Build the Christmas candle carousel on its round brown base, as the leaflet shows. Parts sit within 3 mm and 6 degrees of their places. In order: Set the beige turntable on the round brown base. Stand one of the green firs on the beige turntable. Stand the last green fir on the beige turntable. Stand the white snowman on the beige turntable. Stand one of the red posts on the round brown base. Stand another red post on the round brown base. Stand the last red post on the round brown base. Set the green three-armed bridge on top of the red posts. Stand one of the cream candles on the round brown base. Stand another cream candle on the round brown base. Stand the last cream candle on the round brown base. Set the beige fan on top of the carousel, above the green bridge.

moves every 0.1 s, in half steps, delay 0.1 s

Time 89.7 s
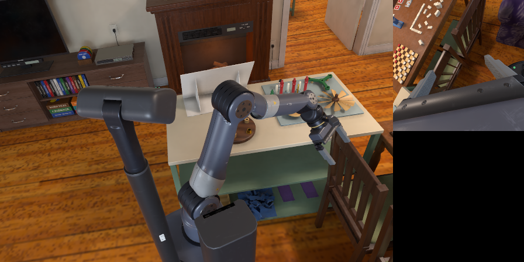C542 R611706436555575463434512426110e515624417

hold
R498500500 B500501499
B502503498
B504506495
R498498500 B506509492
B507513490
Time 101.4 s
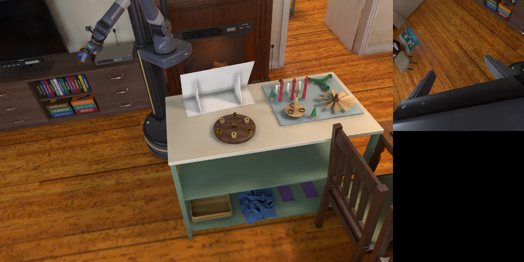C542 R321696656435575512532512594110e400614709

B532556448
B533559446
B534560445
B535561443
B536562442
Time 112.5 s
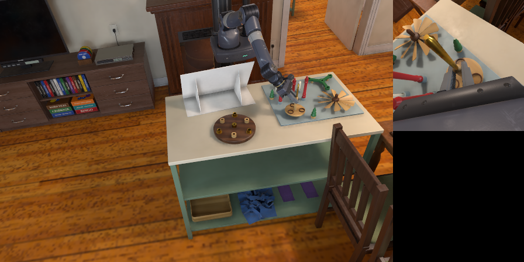C542 R614753577565571472460500408015e557659657

R498456501
R496444500
R472436495
R444444489
R418460483
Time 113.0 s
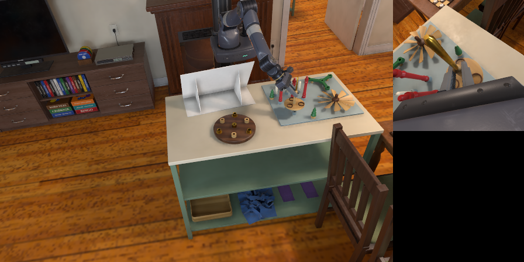C542 R610740576565571472460500409015e554652660

R405480479
R394490475500502500500
R396492476498504501500
R394494475498510501500
R394494475500516500500
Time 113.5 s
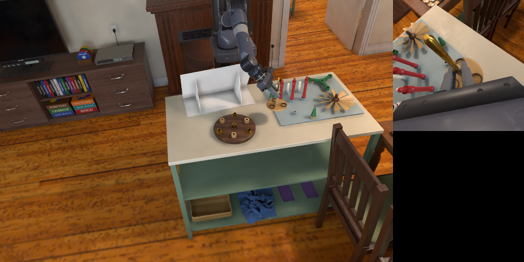C542 R583736569564571470458500409015e541649659

R395496473500520500500
R395498473500522500500
R393500473500520500500
R394500475500516500500
R396502476
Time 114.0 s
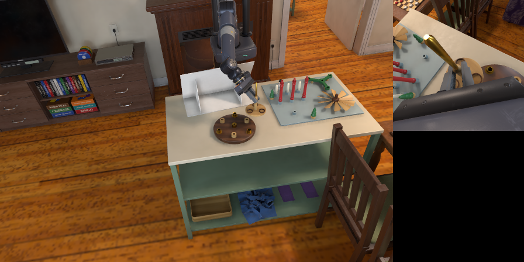C542 R554736562558571459442500418015e528650658

R397504478
R405512479
R420516482
R449522489
R473522496498502501500
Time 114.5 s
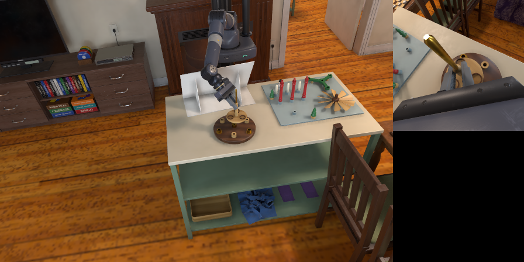C542 R530739556557571458440500420015e515660655

R491512500
R498502501
hold
hold
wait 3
R502496504
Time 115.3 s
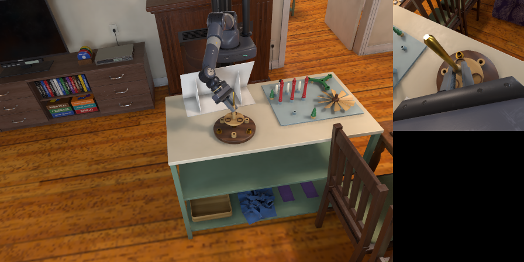C542 R528742555556571457440500420015e513663654

hold
hold
hold
R499504503502498499500
R496510502504496498500
R496514502504498498500
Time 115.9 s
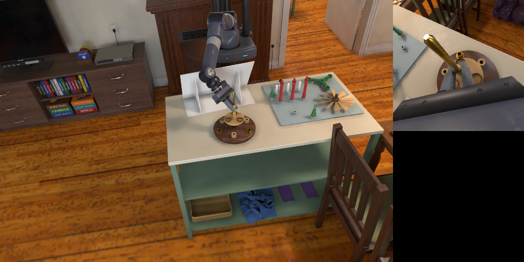C542 R528742555557571458440500420015e513663654

R499512503
R501512502
R501510502
R499512503
R499514503
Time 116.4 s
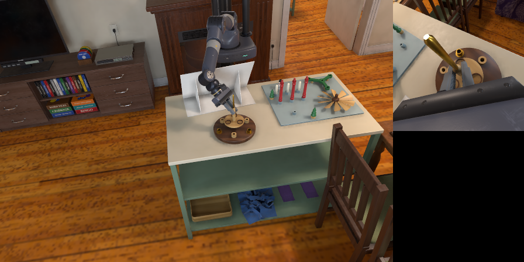C542 R528746555558571460441502419015e512667653

R499514503
R499510503
R499504503
hold
hold
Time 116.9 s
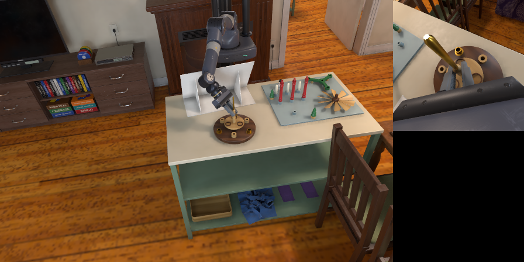C542 R528749555558571460441502419015e512669652

R501502502500500500511
hold
hold
hold
R496494505
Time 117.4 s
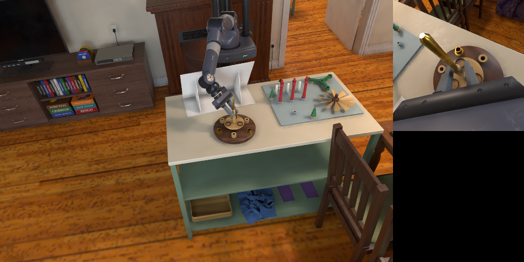C542 R528750555558571460441502419026e512669652

R491486509
R482474517
R471462522
R463448533
R457432543
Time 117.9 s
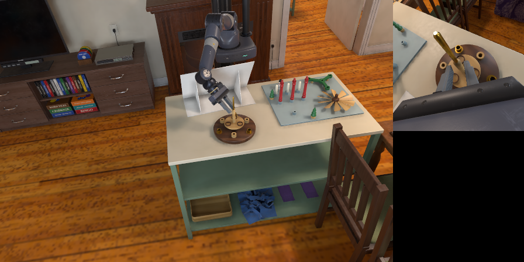C542 R523744559558571459441502419026e510664655

R477426551
R518432554
R560450545
R591474531
R606496520500498500500
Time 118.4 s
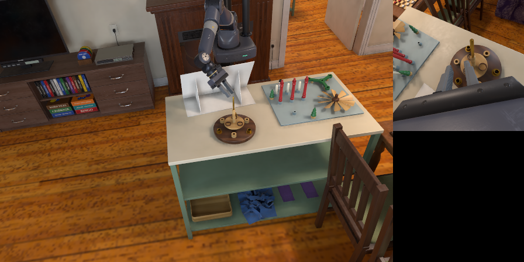C542 R527727571558571459441502419026e511644665

R610506514499496498500
R609510509497494495532
R611514509494490494500
R610514507494488492500
R610516507493486490500
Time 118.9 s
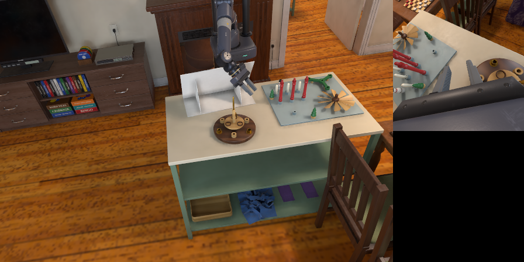C542 R557730574562568461446501416040e525640665

R609516505492486489500
R608516503492486489500
R607520501493488490500
R606522502494490492500
R605524501497492495500
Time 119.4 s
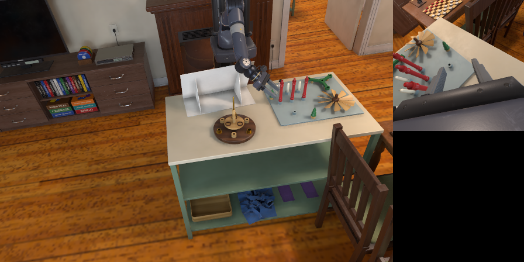C542 R587736574573559465457500410058e538646661

R604528499
R600532496499500498500
R599536495
R592540489
R579542487
